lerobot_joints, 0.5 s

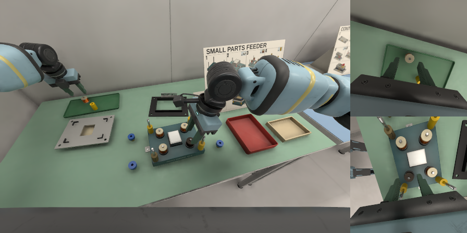R joints 114 33 -87 115 97 -79 -24, 413 -59 978, -6 24 -97, 97 26 1, 44. L joints 118 43 -101 45 94 -72 19, 679 491 958, 24 7 -97, 29 -96 1, 49. Torso joints 429. Base. Head 0 49. Camera 180 0 1336, 66 0 -75, 0 -100 0
{"right_j1.pos": 114.5, "right_j2.pos": 33.1, "right_j3.pos": -87.4, "right_j4.pos": 115.0, "right_j5.pos": 96.8, "right_j6.pos": -79.1, "right_j7.pos": -23.5, "right_grip.pos": 40, "left_j1.pos": 118.2, "left_j2.pos": 42.6, "left_j3.pos": -101.5, "left_j4.pos": 44.8, "left_j5.pos": 94.0, "left_j6.pos": -72.3, "left_j7.pos": 19.1, "left_grip.pos": 44, "t1.pos": 429.5, "forward.pos": 0.0, "left.pos": 0.0, "turn_left.pos": 0.0, "pan.pos": -0.1, "tilt.pos": 48.6}

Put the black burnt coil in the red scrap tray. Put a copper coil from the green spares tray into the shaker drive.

{"right_j1.pos": 114.5, "right_j2.pos": 33.2, "right_j3.pos": -87.3, "right_j4.pos": 115.0, "right_j5.pos": 96.8, "right_j6.pos": -79.1, "right_j7.pos": -23.6, "right_grip.pos": 40, "left_j1.pos": 117.9, "left_j2.pos": 42.4, "left_j3.pos": -101.6, "left_j4.pos": 44.6, "left_j5.pos": 93.4, "left_j6.pos": -71.5, "left_j7.pos": 19.5, "left_grip.pos": 40, "t1.pos": 429.5, "forward.pos": 0.1, "left.pos": -0.1, "turn_left.pos": 0.0, "pan.pos": -0.1, "tilt.pos": 48.6}
